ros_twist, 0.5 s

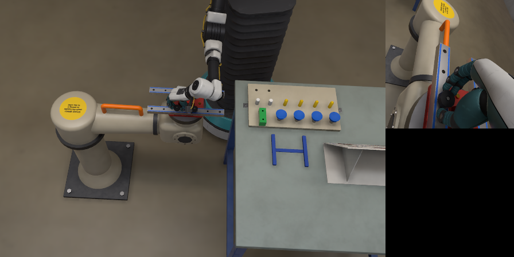R 488 -449 912, 0 0 -100, -48 -87 0, 29, tips 16 25 124, 24 69 125, 6 69 125, -10 43 57, -22 42 52. Base. Camera 1456 -541 2524, -47 8 -88, 13 99 2

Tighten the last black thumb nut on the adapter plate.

twist: {linear: {x: -0.003, y: -0.001, z: 0.000}, angular: {x: 0.00, y: 0.01, z: 1.89}}
gripper: {position: 0.033}
thumb: {thumb_x: -0.002, thumb_y: -0.001, thumb_z: 0.000}
index: {index_x: 0.000, index_y: 0.002, index_z: 0.000}
middle: {middle_x: 0.000, middle_y: 0.000, middle_z: 0.000}
ring: {ring_x: 0.000, ring_y: -0.001, ring_z: 0.004}
little: {little_x: 0.001, little_y: -0.003, little_z: 0.006}
cmd_vel: {linear: {x: 0.000, y: 0.000}, angular: {z: 0.000}}
